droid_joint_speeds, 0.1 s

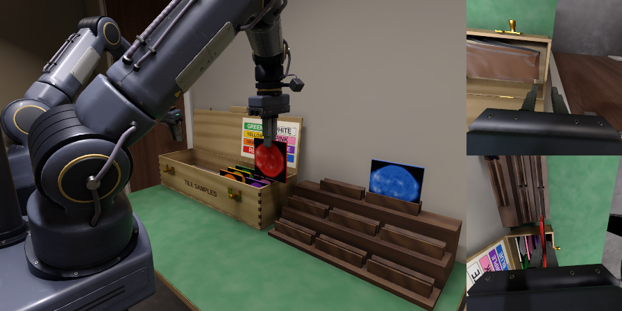R joints 7 40 32 82 -41 75 -55, 527 -141 254, 0 -1 -100, -100 0 0, 6. L joints 3 42 -30 72 7 51 -28, 585 413 187, 21 1 -98, 0 100 0, 28. Torso joints 572. Base. Camera -38 -610 412, 66 71 -25, 73 -68 -3

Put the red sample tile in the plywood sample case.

[-0.47, 0.26, -0.04, -0.19, -0.02, 0.06, 0.39, 0.97, 0.00, 0.00, 0.00, 0.00, 0.00, 0.00, 0.00, 0.75, 0.000, 0.000, 0.000, 0.00]
